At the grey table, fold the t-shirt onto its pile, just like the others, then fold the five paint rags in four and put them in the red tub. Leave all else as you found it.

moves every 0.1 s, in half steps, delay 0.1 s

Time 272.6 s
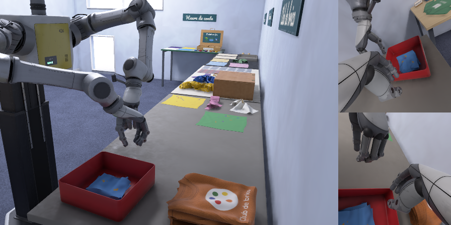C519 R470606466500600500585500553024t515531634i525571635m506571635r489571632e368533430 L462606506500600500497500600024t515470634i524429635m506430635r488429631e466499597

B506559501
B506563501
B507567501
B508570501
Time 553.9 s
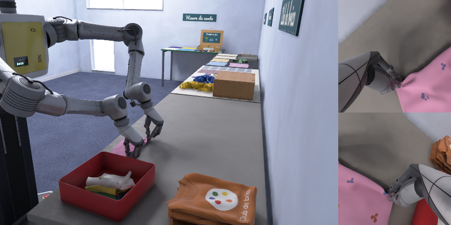C519 R460645506475597508592526470000t517544634i526554636m506555635r488552631e386565449 L478645559475597508408474531000t518455634i526445636m504448634r489449631e448529626

R513498494t504532484 Lt504469485
Rt504532484 Lt504469485
Rt504532484 L497500501501500498500t504469485
Rt504532484 Lt504469485
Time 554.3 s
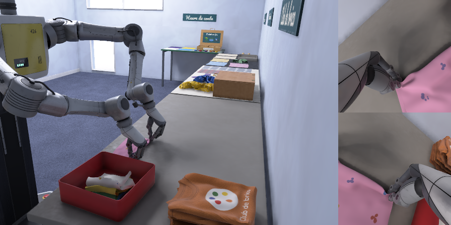C519 R463645505476597508592526470000t517544634i526554636m506555635r488552631e387566450 L480645558476597508408474531000t518455634i526445636m504448634r489449631e448529624

R499500497t504531485i494481491 L498500499t503471485i494519491r500499500
R501500498t501518492i496492496m500499498r500507501 L501500498t501484492i496508496m502499498r500497499
R503500497t499497498i499509500m500512500r500517501 L503500499t498505499i499492500m501486502r500485501
R503500497t497484500i500516500m500514500r500520500 L503502499t497516500i500485500m502479502r500480502
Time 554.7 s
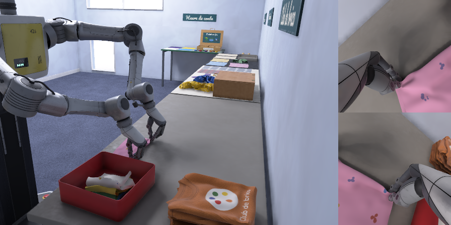C519 R463645505476597508592526470000t517544634i525557636m506556635r488556632e387566450 L481645558476597508408475531000t518455633i525442636m505447634r489447631e448529624

R504498500t497482501i500517500m500515500 L503500497t497520501i500483500m501482501r500486500
R503498499i500512499m500510500r500507499 L503498497t498514501i500488499r500492499
R503500497t499496500i500504499m500505500 L503498499t499504500i500496499r500495499
R503500497 L503500499
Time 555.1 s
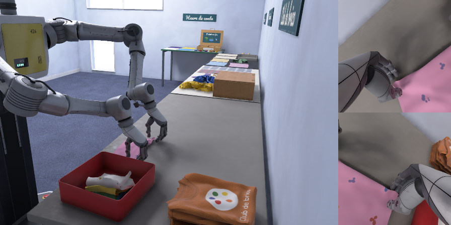C519 R464645505476597508592526470030t515527634i525574635m506573635r488573631e388565451 L482645557476597508408475530031t515473634i525426635m507427635r489428631e448529623

R503500499 L503500497t500499500i500501500
R503500497 L503498497
R503500497 L503498497
R503498497 L503500497
